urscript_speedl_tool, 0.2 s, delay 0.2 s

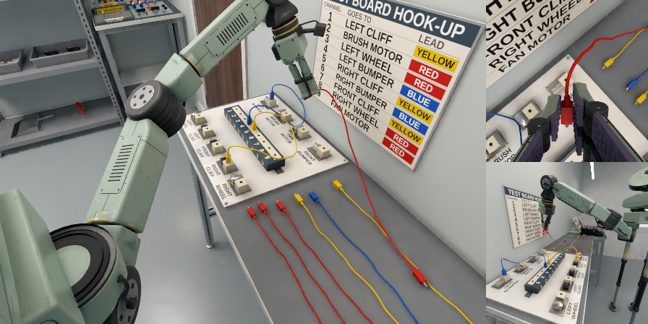R 159 362 693, 43 90 -13, -30 0 -96, 12. Base. Camera 593, -3 66 75, 100 4 0

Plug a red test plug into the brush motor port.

speedl(in_tool([-0.106, -0.178, -0.081, 0.26, 0.87, -0.23]), a=5)
rq_move(255)
set_base([0.000, 0.000, 0.00])
